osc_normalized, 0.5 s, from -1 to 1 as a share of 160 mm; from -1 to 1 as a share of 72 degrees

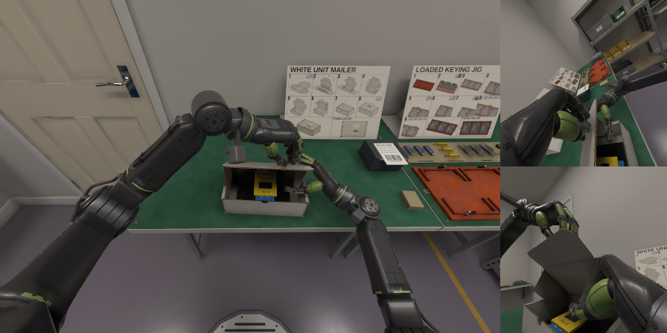R 486 -114 134, 21 94 -29, 65 9 75, 65, tips 16 8 124, 21 88 126, 4 90 125, -13 87 122, -27 89 109. L 445 -95 237, 8 -33 -94, -22 91 -34, 6, tips 14 -37 124, 21 -58 126, 4 -58 125, -12 -58 122, -28 -60 109. Base. Head 0 47. Camera 103 -2 585, 68 0 -73, 0 -100 0

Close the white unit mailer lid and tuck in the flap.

[0.000, 0.009, 0.001, 0.000, 0.000, 0.000, -0.13, 0.002, 0.017, -0.001, 0.000, -0.017, 0.000, 0.001, -0.016, 0.000, 0.000, -0.006, 0.000, 0.000, 0.000, 0.000, -0.199, 0.002, -0.311, -0.084, -0.028, 0.127, 0.84, 0.006, 0.010, 0.001, 0.000, 0.000, 0.000, 0.000, 0.000, 0.000, 0.000, 0.000, 0.000, 0.000, 0.000, 0.000, 0.000, 0.000, 0.000, 0.000, 0.000]
